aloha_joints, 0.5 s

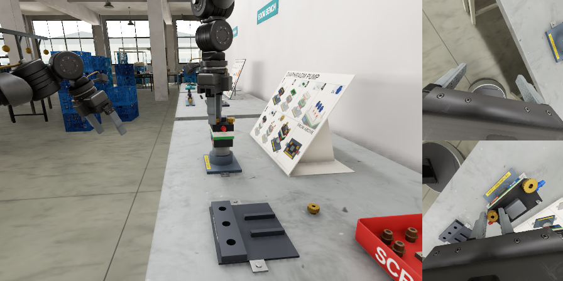R joints 88 13 -118 81 -62 2 59, 552 -142 154, 0 0 -100, 98 17 0, 26. L joints -6 2 -16 121 0 -90 16, 426 157 111, 40 -11 -91, -3 -99 11, 110. Torso joints 912. Base. Camera -7 -512 298, 79 54 -29, 56 -83 -2
[-0.103, 0.036, -0.286, 2.115, 0.005, -1.573, 0.282, 1.00, 1.530, 0.229, -2.052, 1.415, -1.079, 0.035, 1.029, 0.24, 0.912, 0.000, 0.000, 0.000]

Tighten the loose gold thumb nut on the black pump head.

[-0.102, 0.037, -0.288, 2.115, 0.004, -1.574, 0.285, 1.00, 1.619, 0.177, -2.245, 1.450, -0.914, 0.122, -0.102, 0.24, 0.912, 0.000, 0.000, 0.000]
